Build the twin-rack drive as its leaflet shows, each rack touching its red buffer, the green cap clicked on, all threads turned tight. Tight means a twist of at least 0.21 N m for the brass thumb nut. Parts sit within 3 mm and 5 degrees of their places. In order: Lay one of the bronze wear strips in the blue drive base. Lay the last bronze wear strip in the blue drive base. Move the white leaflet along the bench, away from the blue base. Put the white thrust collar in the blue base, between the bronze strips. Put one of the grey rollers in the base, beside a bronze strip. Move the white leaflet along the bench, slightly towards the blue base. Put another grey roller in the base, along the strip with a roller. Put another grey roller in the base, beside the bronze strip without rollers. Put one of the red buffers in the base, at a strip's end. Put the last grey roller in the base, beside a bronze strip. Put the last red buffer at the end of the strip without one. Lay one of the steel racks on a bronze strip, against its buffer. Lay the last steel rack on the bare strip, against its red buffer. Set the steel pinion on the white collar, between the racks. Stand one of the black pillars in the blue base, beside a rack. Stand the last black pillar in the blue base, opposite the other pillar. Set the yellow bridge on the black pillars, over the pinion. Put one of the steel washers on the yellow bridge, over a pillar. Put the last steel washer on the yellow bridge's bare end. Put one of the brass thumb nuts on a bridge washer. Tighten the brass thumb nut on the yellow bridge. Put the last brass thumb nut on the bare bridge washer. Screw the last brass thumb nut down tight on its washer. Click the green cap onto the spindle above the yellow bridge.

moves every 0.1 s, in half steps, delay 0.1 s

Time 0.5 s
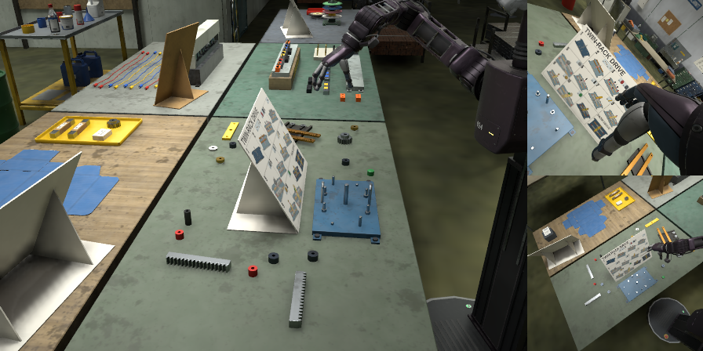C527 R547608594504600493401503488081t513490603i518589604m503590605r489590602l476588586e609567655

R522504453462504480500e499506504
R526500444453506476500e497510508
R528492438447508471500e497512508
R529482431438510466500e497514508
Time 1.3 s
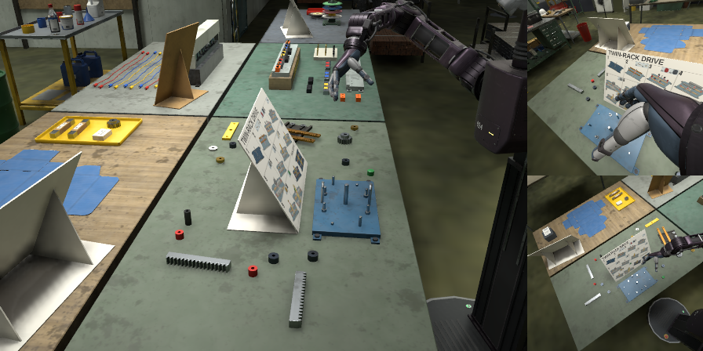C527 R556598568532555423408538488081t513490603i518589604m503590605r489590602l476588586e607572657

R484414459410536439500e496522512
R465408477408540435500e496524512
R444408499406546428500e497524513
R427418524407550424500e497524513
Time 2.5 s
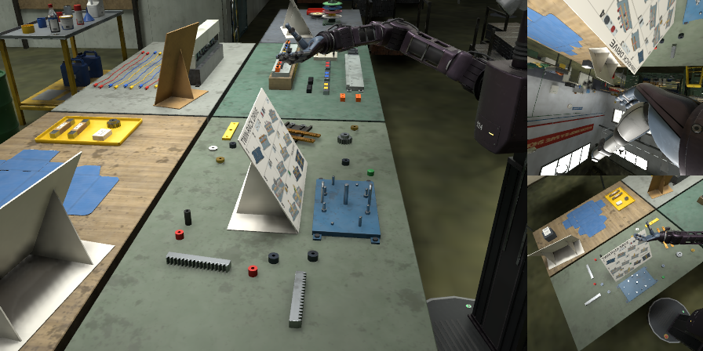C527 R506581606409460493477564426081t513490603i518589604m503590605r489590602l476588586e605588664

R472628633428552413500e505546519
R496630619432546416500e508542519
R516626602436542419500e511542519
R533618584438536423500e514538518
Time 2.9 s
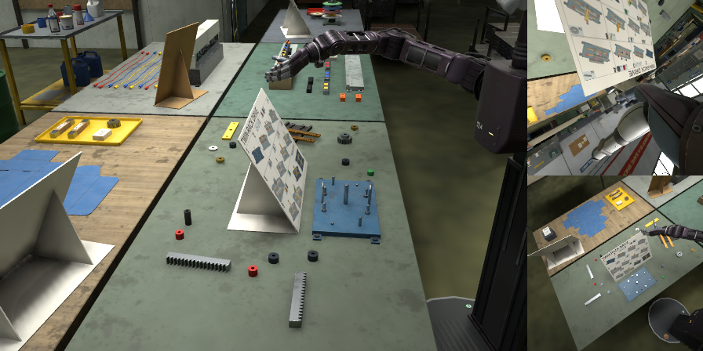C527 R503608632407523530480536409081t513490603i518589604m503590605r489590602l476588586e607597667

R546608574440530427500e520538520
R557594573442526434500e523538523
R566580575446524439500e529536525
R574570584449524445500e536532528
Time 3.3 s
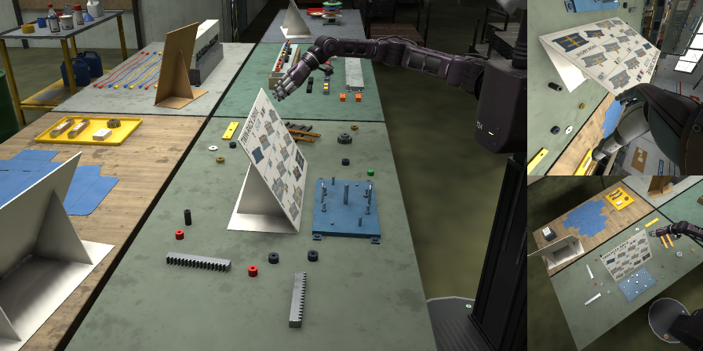C527 R515630647436572525472509404081t513490603i518589604m503590605r489590602l476588586e611604672

R578556595457524451500e538524530
R578544598465522460500
R572530590472518468500
R560520575479516478500
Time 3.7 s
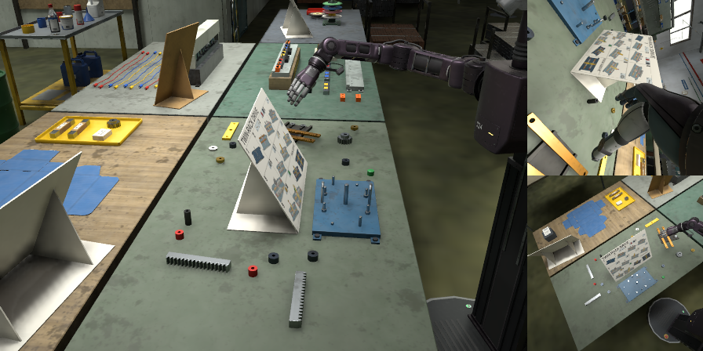C527 R530640665462592511459494409081t513490603i518589604m503590605r489590602l476588586e619608678

R548514556487512484500
R531506535493508489500
R514502514
hold
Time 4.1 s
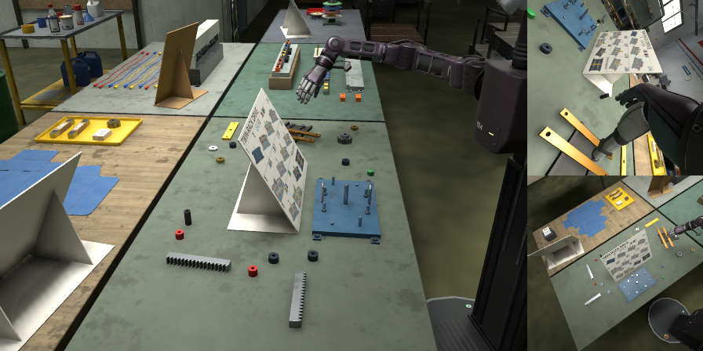C527 R537642674470595506453491412081t513490603i518589604m503590605r489590602l476588586e623608680

hold
hold
hold
hold
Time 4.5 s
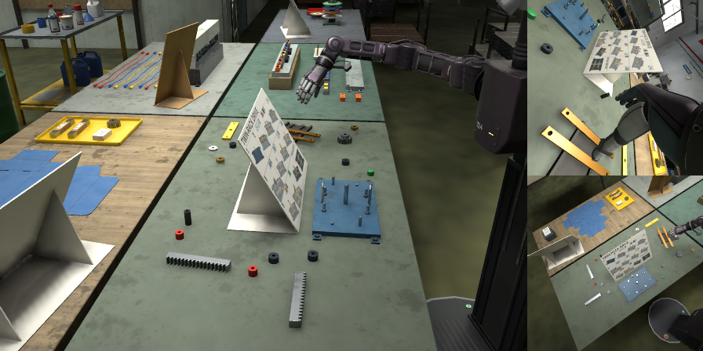C527 R537643674471595507453492412081t513490603i518589604m503590605r489590602l476588586e623608680

R502498497
R504496495e500508497
hold
hold
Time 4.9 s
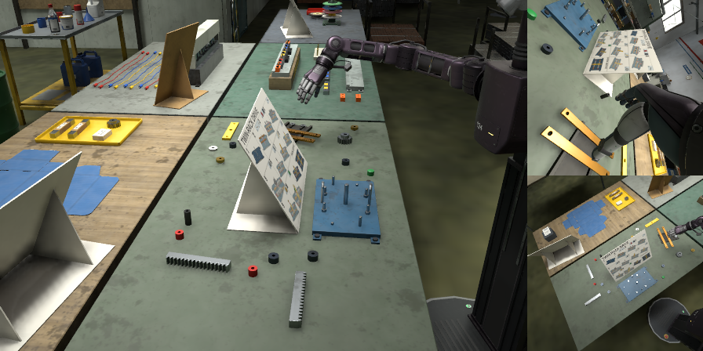C527 R537642673470595507453492412081t513490603i518589604m503590605r489590602l476588586e623609680

hold
hold
Rm500498500
Ri498500500m500483498r500489501l500497502
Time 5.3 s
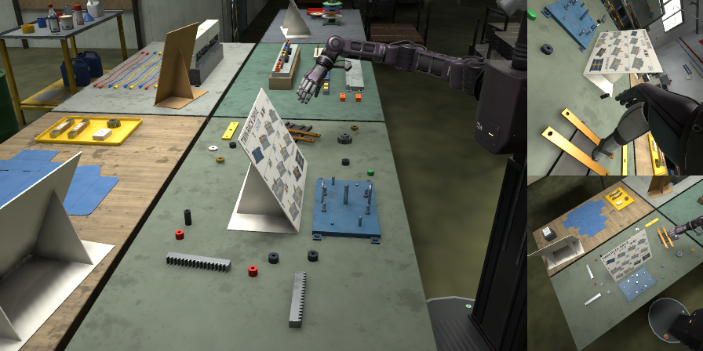C527 R537642673471595507453492412081t513490603i518589604m503590605r489590602l476588586e623609680

Ri496500500m500460486r500467495l501480506
Ri496500500m501454466r501449473l505453495
Rm502468462r502458459l506450470
Rm501488474r502481461l504470461
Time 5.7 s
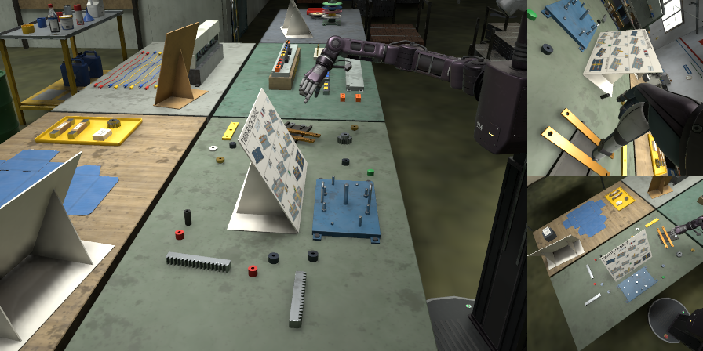C527 R537642673471595507453492412062t513490603i514588604m504539574r491537577l481539579e623609680

Rr501496483l500494473
Rm500500496r500500496l500501489
Rr500500497l501500496
Rl501500498 B506498500
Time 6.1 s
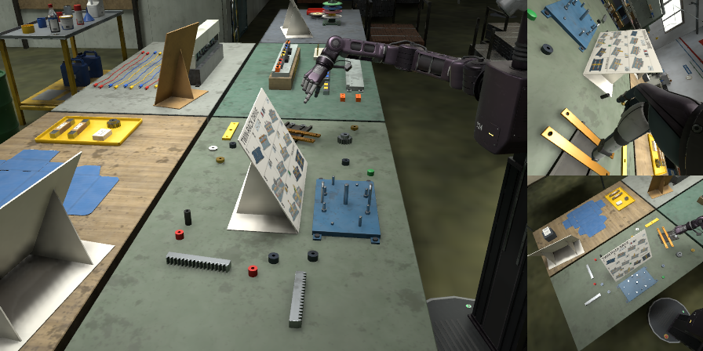C527 R537642673471595507453492412060t513489603i513588604m505537562r491533558l482533551e623609680

Rr500500498 B519493500
Rr500500499 B533488500
B542485500
B540486500
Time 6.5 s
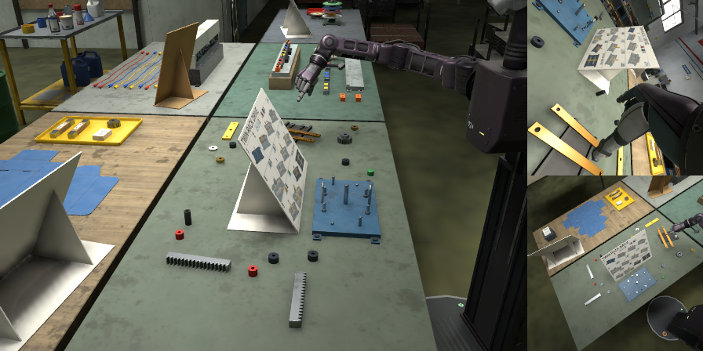C527 R525642676470595507453491412060t513489603i513588604m505537562r492533556l482533550e611610682

B528490500
B513495500
hold
hold
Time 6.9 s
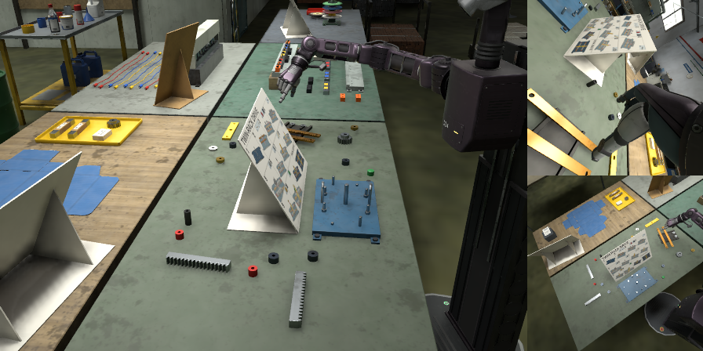C527 R517642678471595507453492412060t513489603i513588604m505537562r492533556l482533550e604609685

hold
hold
hold
hold
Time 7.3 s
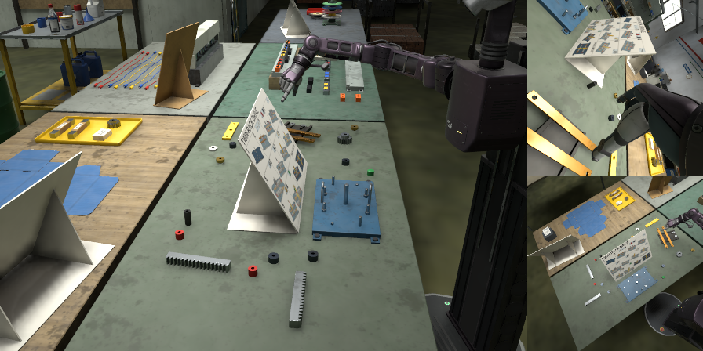C527 R517642678471595507453492412060t513489603i513588604m505537562r492533556l482533550e603609684

hold
R502508497t500506501i499493501
R501522496t500512501i499488501
R501544496t500515501i500488500
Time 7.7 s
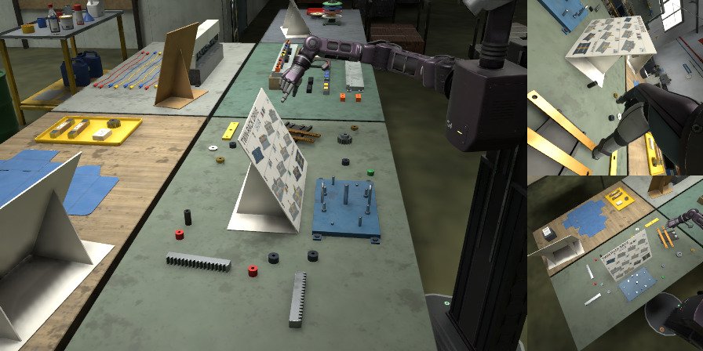C527 R518644678471595507453492412050t513496604i512580606m505537562r492533556l482533550e604610684

R501562496t500512500i500493499
R502578494t500512500i500492499
R501586493t500508500i500492500
R501584493t500509500i500491500r500501499l500500499
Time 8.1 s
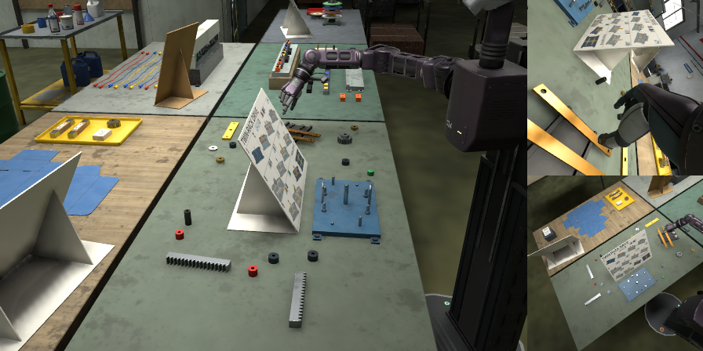C527 R517659677471595507453492412029t513511605i513568605m505537562r492533556l482533550e604614684

R499574494t500502500i500496500r500501500l500500499
R501556496t500502500i500496500l500499500
R501534496t500504499i500494499l500500501
R502516497t501516497i502483496m500500498r500500498l500501499
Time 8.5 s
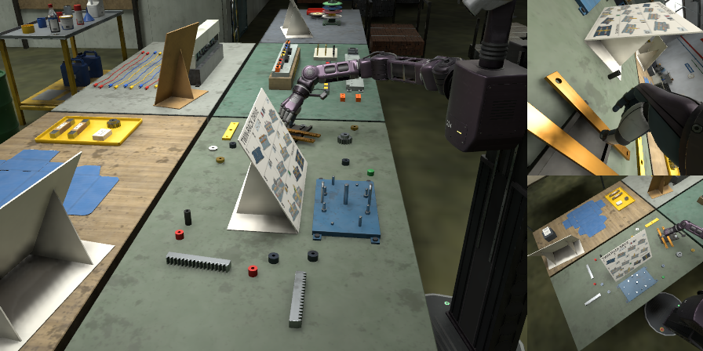C527 R517670676471595507453492412023t513514605i513563605m505537562r492534555l482532550e603618683

Rt500504500i500496500m501500500r500499500l500501500
Rt499497501i499506501m500500501
Rt499493501r500500501
Rm500500501
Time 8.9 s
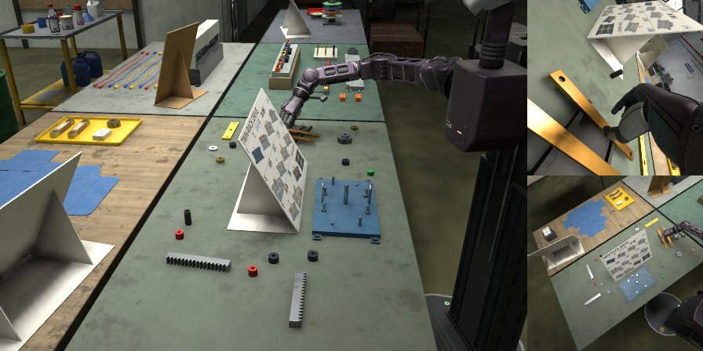C527 R517672676470595507453492412018t512518604i513561605m505537562r492533555l482533550e603619683

R500502497
R497510498500498500500l500499500
R494522498
R490530500499498502500
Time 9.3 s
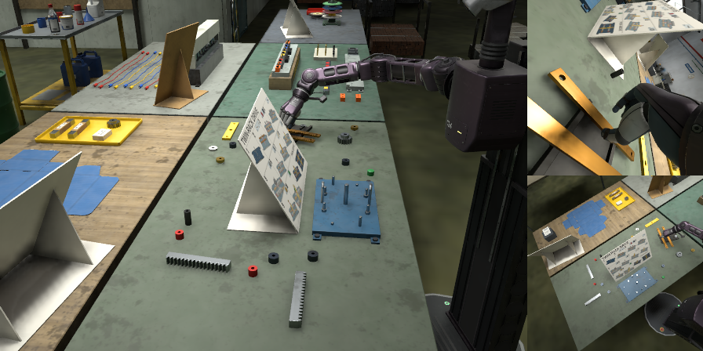C527 R517673676470595506453491412020t512517604i513562605m505537562r492534556l482533550e602619683

R490532500
R491526498
R496518499
hold
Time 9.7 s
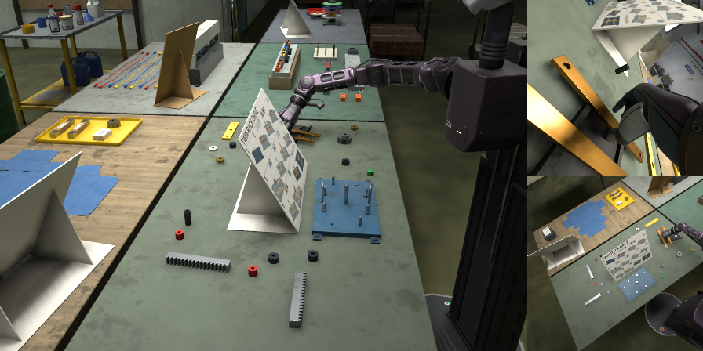C527 R515679677470595506454491412020t512517604i513562605m505537562r492534556l482532550e598623680

hold
hold
Rt500504500i500496500
hold
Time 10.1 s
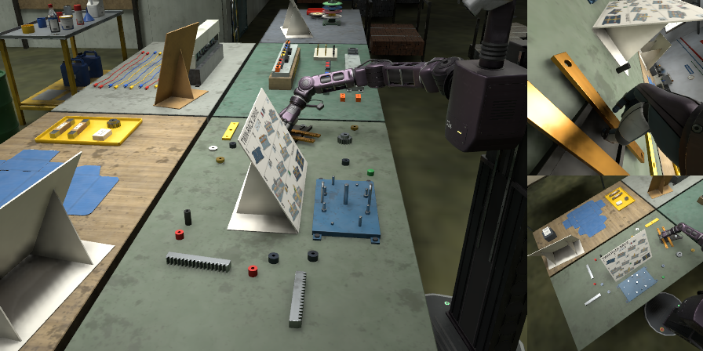C527 R515680677470595506454491412019t512518604i513562605m505537562r492534556l482532550e598624679

Rt500504500i500496500
Rt500504500i500496500
Ri500496500
Rt500503500i500496500
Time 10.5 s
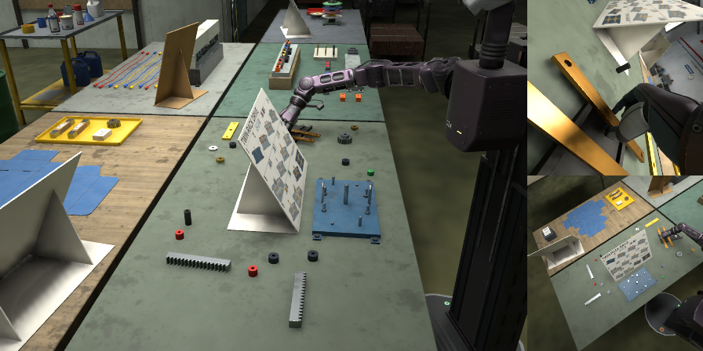C527 R515680677470595506454491412011t512523604i513556605m505537562r492534556l482532550e598624679

Rt500503500i500496500
Rt500504500i500496500
Rt500499500i500495500
Rt501505499i501494499
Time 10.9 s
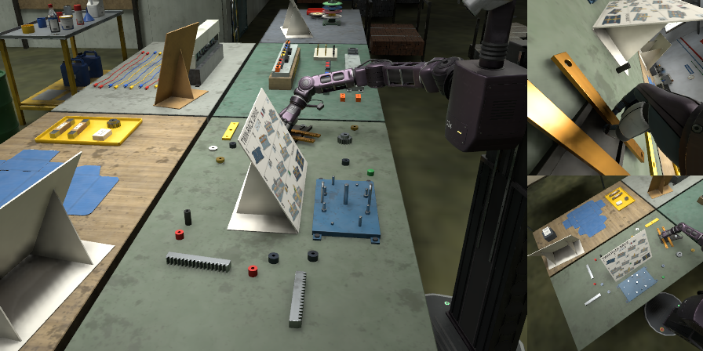C527 R515680677470595506454491412009t512524605i513553606m505537562r492534556l482532550e598624680

Rt502518494i503483493m500500498r500500498l501501498
Rt503529488i505474487m500500497
Rt504531486i506472485r500500497l501500498
R502498497t504531485i506472485m500500497l500500498
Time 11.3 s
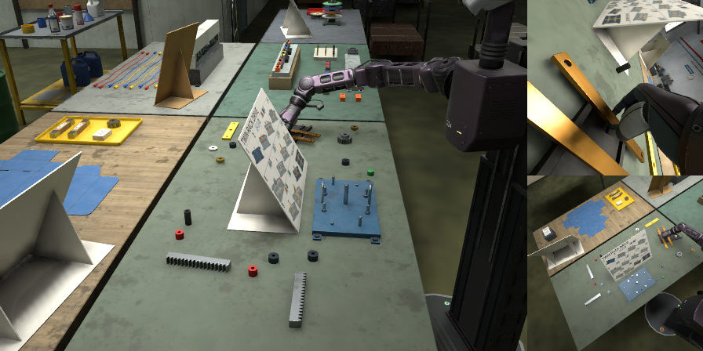C527 R514680677470595506454491412006t513526604i513551605m505537560r492534553l483533548e598624679

Rr500500498l500500498
Rm500500497r500500498l500500498
Rr500500498l500500498
R502496497
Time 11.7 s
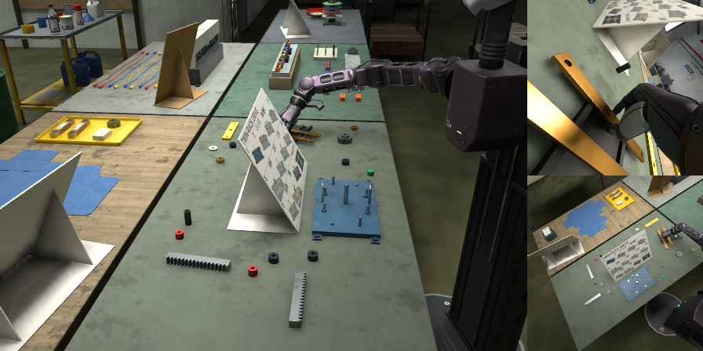C527 R515680677470595506454491412005t513526604i513551605m506537557r492534551l482533546e598624680

R501486498502500501500t504530486m500500498r500500498l500501498
R501468498503500502500
R502438497504500508500e516468518
R504412495505500509500m500500498r500501499l500501499
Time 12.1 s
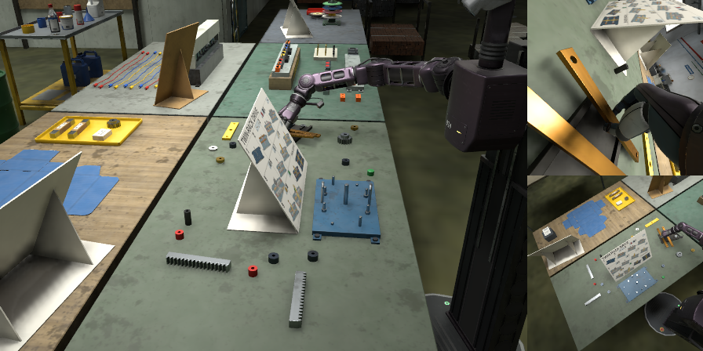C527 R514675677468594507454491412005t513526604i513551605m506537555r492534549l482534544e600621681

R505396497506502512500
R505398497506502512500
R502422497505502509500m500501499r499501499
R502450497503500505500
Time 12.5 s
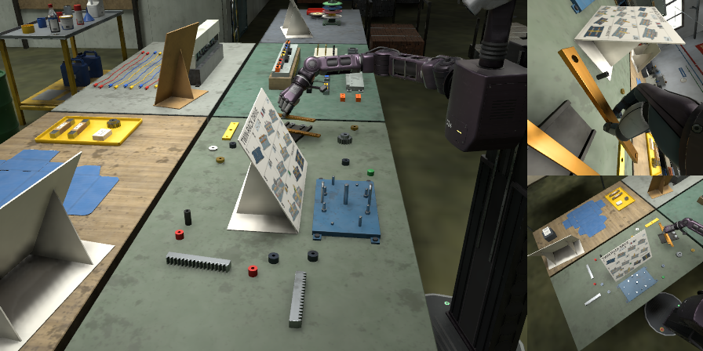C527 R515656677461591512454492412006t513526604i513551605m506537553r492535548l482535543e606614685

R501474498
R501488498
hold
hold
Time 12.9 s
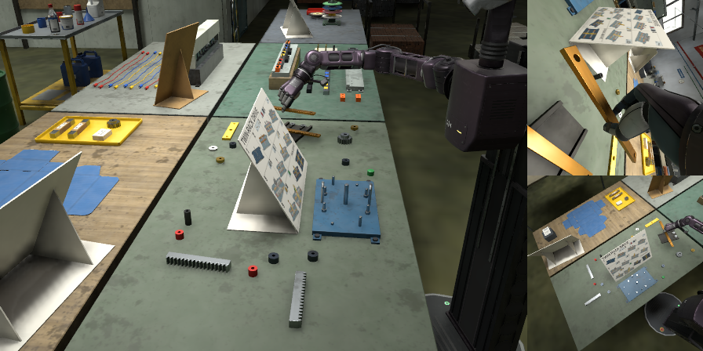C527 R514653677460591512454492412006t513526604i513551605m506538553r491535547l482535543e606613685

hold
B499504498
B497516491
B494531483
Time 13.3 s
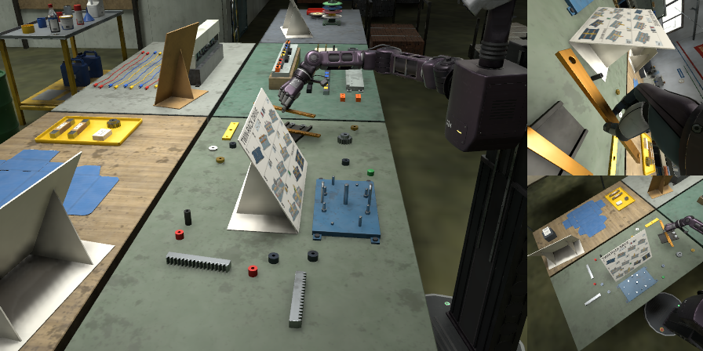C527 R516654677461591512453491412006t513526604i513551605m506538553r491535547l482535543e608613683

B493539478
B493536480
B496523487
B497512493
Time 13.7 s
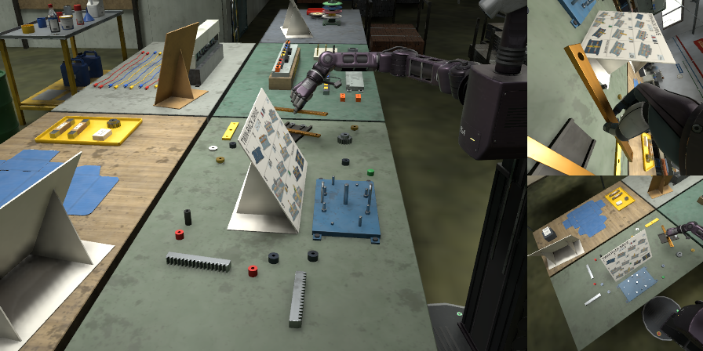C527 R527652668461591515448492415006t514526604i513551605m506538553r491535547l482535543e618613672

B496515491
B493528483
B491538478
B491536480
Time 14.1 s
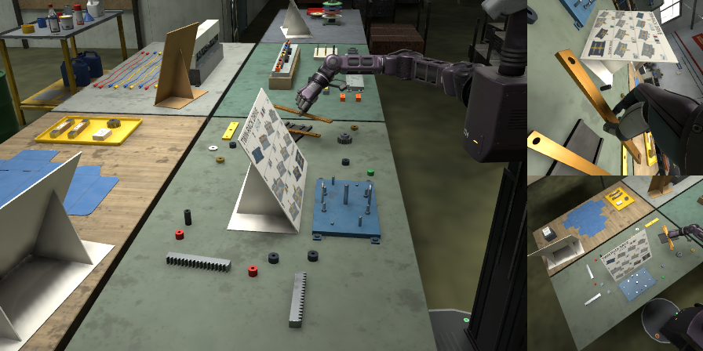C527 R534654666462591516445491417006t514526604i513551605m506538553r491535547l482535543e626613664

B494523487
B496511493
B495514491
Rt502531485i506471484r500501499 B490528483
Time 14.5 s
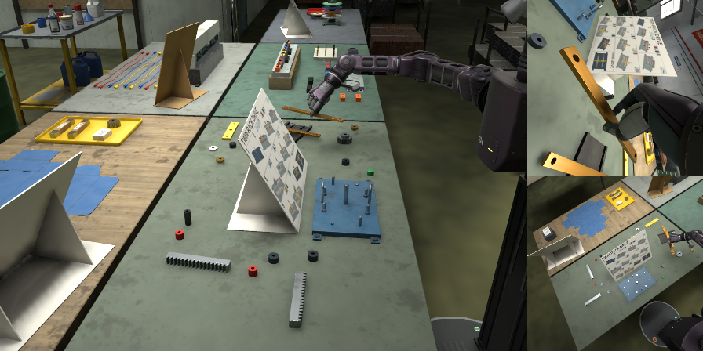C527 R540655663463591517442491419006t514526604i513551605m506538553r491535547l482535543e632613657

B485543475
B482551472
B482552471
B484547473
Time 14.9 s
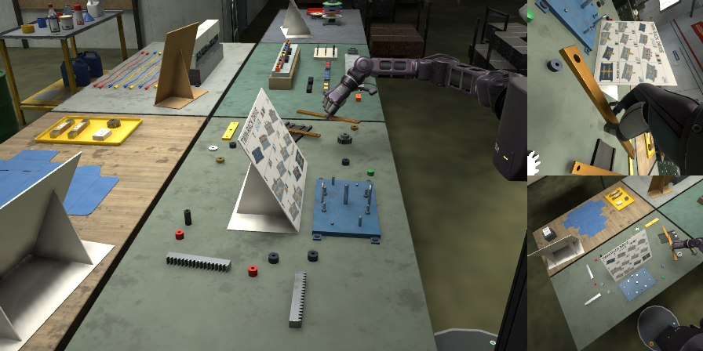C527 R554652652463591520437492423006t512526604i513551605m506538553r491536547l482535543e644613646

B488535479
B493519488
B495511493
B493515491
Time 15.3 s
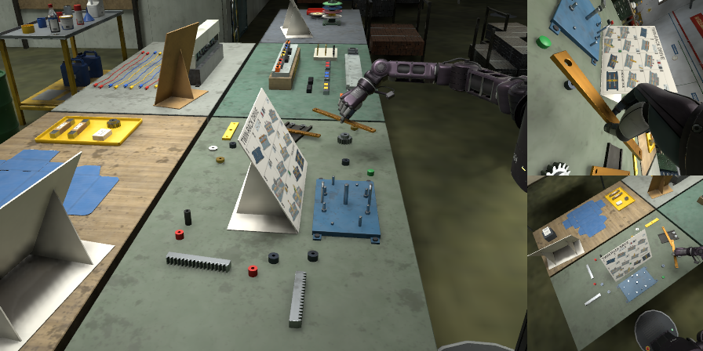C527 R565653646465591522433491427006t512526604i513551605m506538553r491536547l482535543e655613631

B488527483
B484536478
B484534479
B490522486
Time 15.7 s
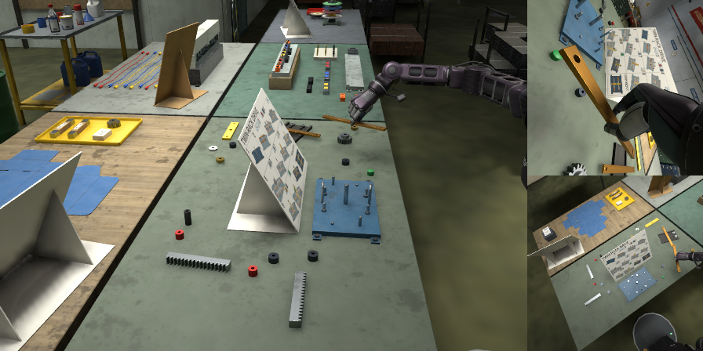C527 R574653639466591524429492430006t512526604i513551605m506538553r491536547l482535543e663613622

B494512492
B492515491
B486525484
B482533479
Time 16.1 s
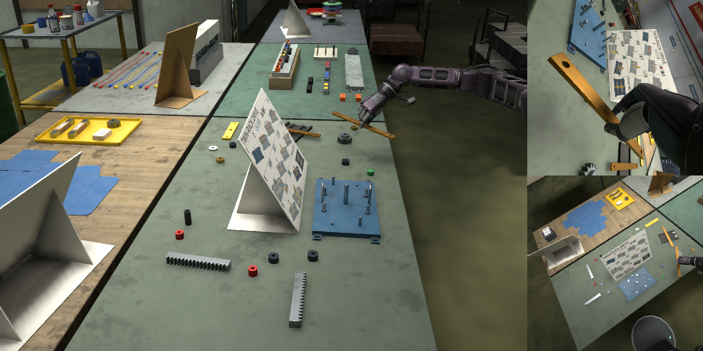C527 R582655636467591524426491433006t512526604i513551605m506538553r491536547l482535543e671613611

B483532480
B489521487
B494511493
Rt505530486 B491513491
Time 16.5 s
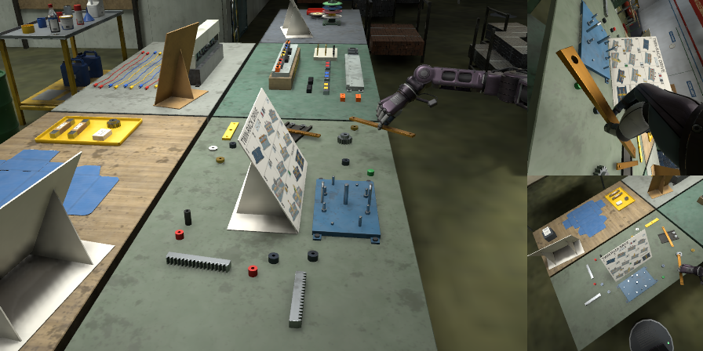C527 R592652626468591527424492436006t512526604i513551605m506538553r491536547l482535543e679613601

B484524483
B476537476
B471544472
B470546471
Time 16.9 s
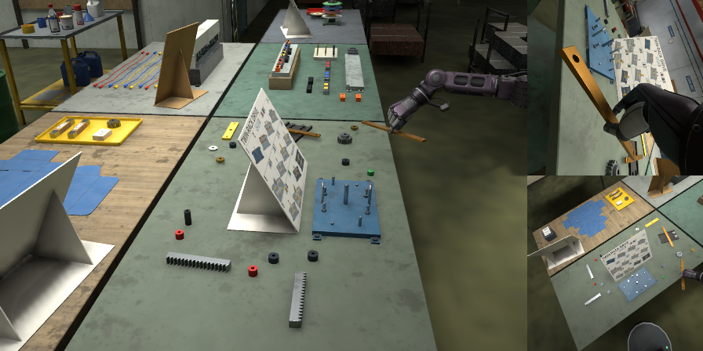C527 R606653617470591528420492441006t513526604i513551605m506538553r491536547l482535543e693613585

B473542473
B480531479
B488519487
hold
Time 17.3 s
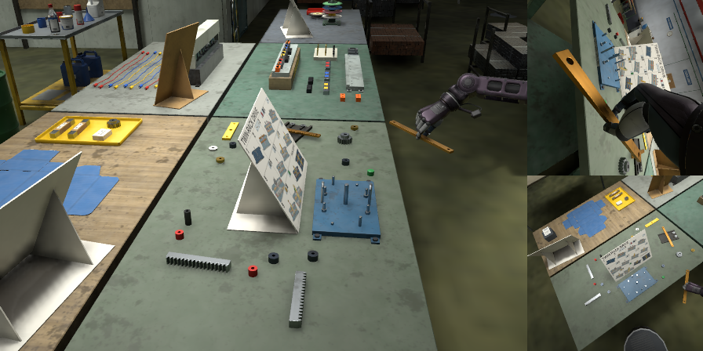C527 R620653606471591530416491446006t513526604i513551605m506538553r491536547l482535543e703613569

hold
hold
hold
hold
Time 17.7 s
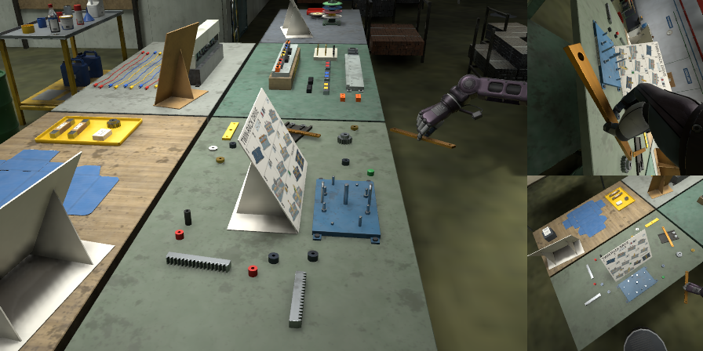C527 R620654607472591530416491446006t513526604i513551605m506538553r491536547l482535543e703613569

hold
hold
hold
R493496489500502500500
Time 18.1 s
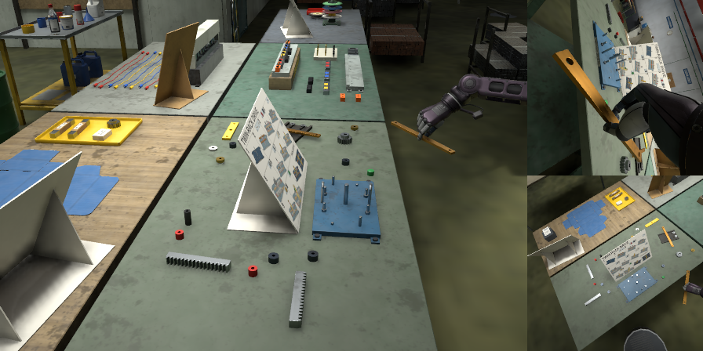C527 R620653607472591530416492446006t513526604i513551605m506538553r491536547l482535543e703613569

R483496476500506500500
R464496459500512500500
R448496444502518501500
R430496427502524501500
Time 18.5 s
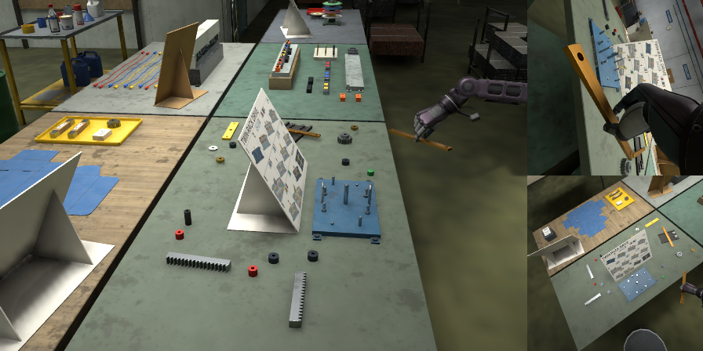C527 R613654601474591532412492453006t513526604i513551605m506538553r491536547l482535543e703613569

R417496414500528500500
R411496407500530500500
R408496404499532502500
R409496405500532503500
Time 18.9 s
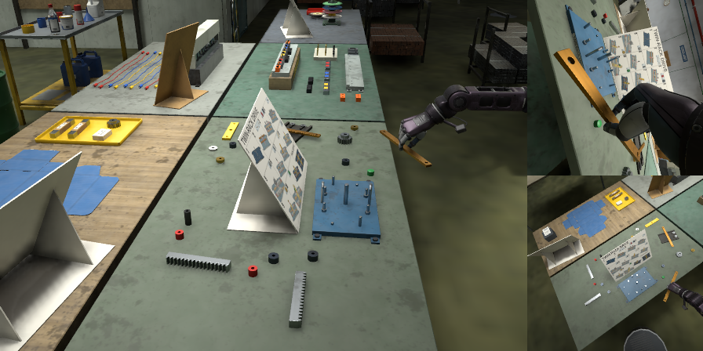C527 R597654584481591537405492471006t513526604i513551605m506538553r491536547l482535543e692614569

R409496405500532503500e406508487
R408496404502532501500e395506478
R408496404500532500500
R408496407500532500500
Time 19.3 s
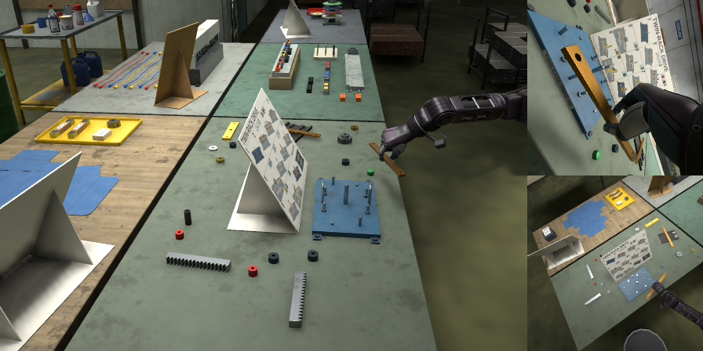C527 R578654565489591540401492492006t513526604i513551605m506538553r491536547l482535543e671616565

R414498412502530501500
R425506421502526501500
R441520436502522501500
R462542455500516500500
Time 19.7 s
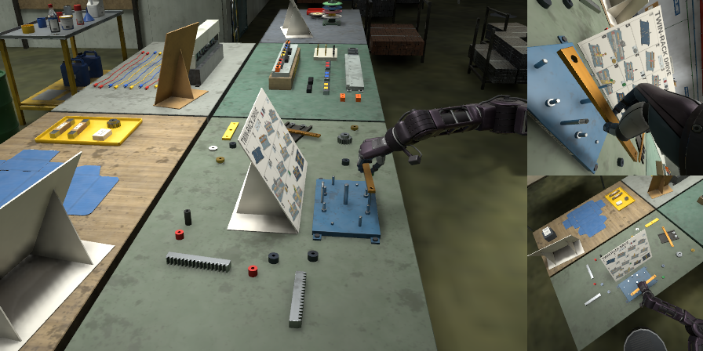C527 R563656550496591541401491510006t513526604i513551605m506538553r491536547l482535543e651619554

R478558473
R491554488500504500500e491524485
R499538494e498516493
R502516497e501508498
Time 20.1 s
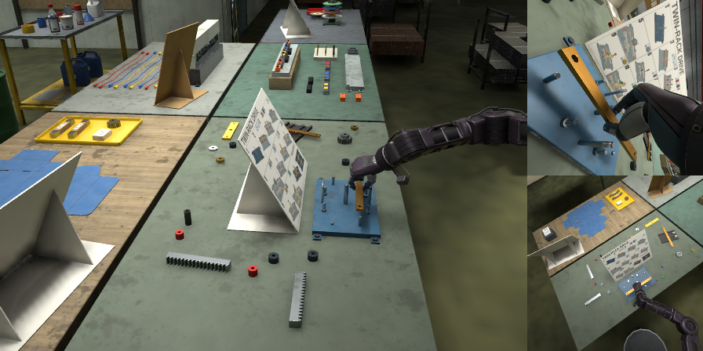C527 R560666547498591541401492515006t513526604i513551605m506538553r491536547l482535543e647623550

Re500502500
R501498496
R500496497
hold
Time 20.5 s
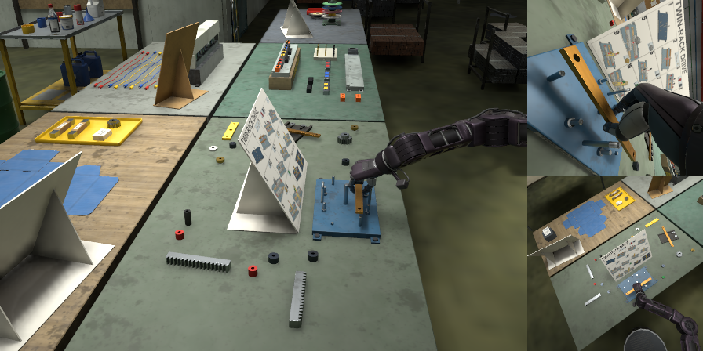C527 R560667547498591541401492515006t513526604i513551605m506538553r491536547l482535543e647624549

R503500500500498500500
R505508504
R505514507500496497500
R507516508500496497500
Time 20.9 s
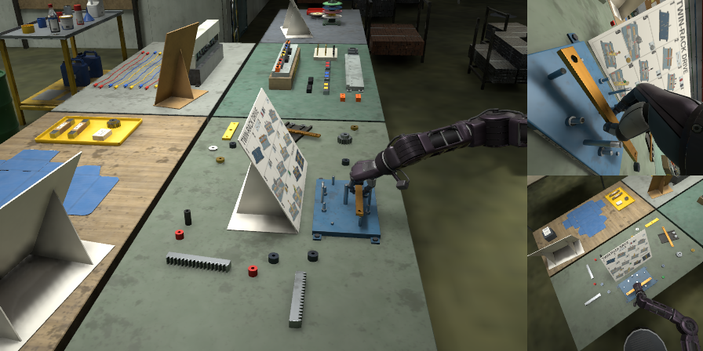C527 R560669548498591541401492513006t513526604i513551605m506538553r491536547l482535543e648625550

R505510504500496497500
R503504502
hold
hold
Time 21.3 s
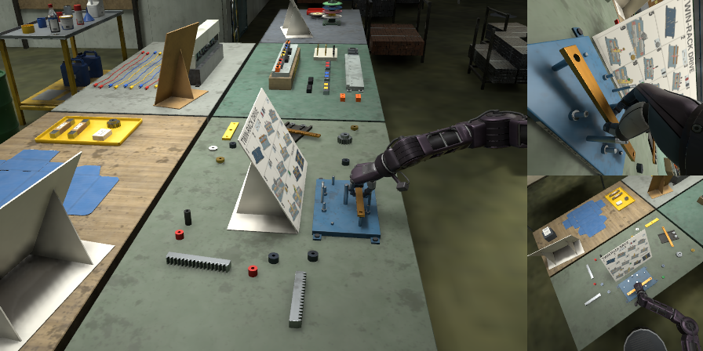C527 R561671549499591541401494512006t513526604i513551605m506538553r491536547l482535543e648625550

hold
hold
hold
R502494497
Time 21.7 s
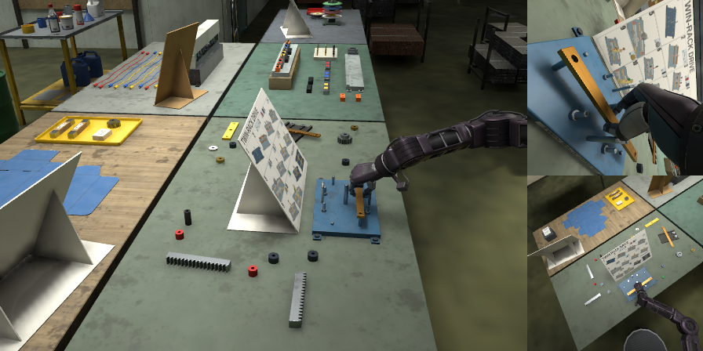C527 R561671549499591541401494512006t513526604i513551605m506538553r491536547l482535543e648625550

hold
hold
hold
R502500497503500500500
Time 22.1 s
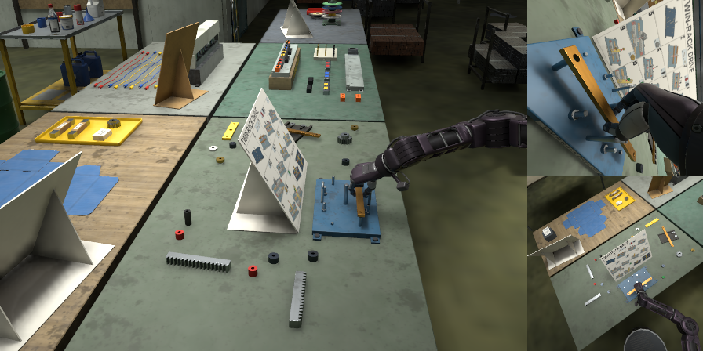C527 R561671549499591541401494512006t513526604i513551605m506538553r491536547l482535543e649625550

R501502496504500501500
R502506494
R501506496503500500500
R502506497
